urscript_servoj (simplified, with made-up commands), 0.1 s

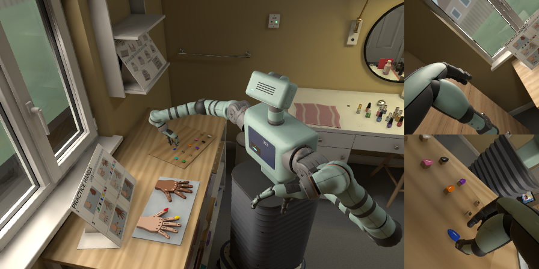R joints 12 72 -9 61 150 -140 -92, 287 -583 830, 1 -1 -100, -58 82 -1, 16, tips 13 19 104, 13 59 105, 5 36 62. L joints -3 83 61 123 131 -89 37, 355 362 1250, 38 -18 -91, -82 38 -42, 81, tips 13 10 103, 18 -89 104, 3 -90 105. Torso joints 253. Base. Camera 783 802 1930, -37 -73 -58, -88 47 -3
right: servoj([0.2130, 1.2582, -0.1589, 1.0569, 2.6147, -2.4429, -1.6122])
right: rq_move(204)
right: set_thumb([0.013, 0.019, 0.104])
right: set_index([0.013, 0.059, 0.105])
right: set_middle([0.005, 0.036, 0.062])
left: servoj([-0.0591, 1.4496, 1.0733, 2.1440, 2.2855, -1.5620, 0.6387])
left: rq_move(0)
left: set_thumb([0.013, 0.010, 0.103])
left: set_index([0.018, -0.089, 0.104])
left: set_middle([0.003, -0.090, 0.105])
set_torso([0.253])
set_base([0.000, 0.000, 0.0000])

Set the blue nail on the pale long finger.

right: servoj([0.2100, 1.2552, -0.1506, 1.0470, 2.6204, -2.4429, -1.6239])
right: rq_move(215)
right: set_thumb([0.013, 0.022, 0.104])
right: set_index([0.013, 0.056, 0.105])
left: servoj([-0.0593, 1.4492, 1.0741, 2.1444, 2.2858, -1.5626, 0.6390])
set_base([0.000, 0.000, -0.0002])
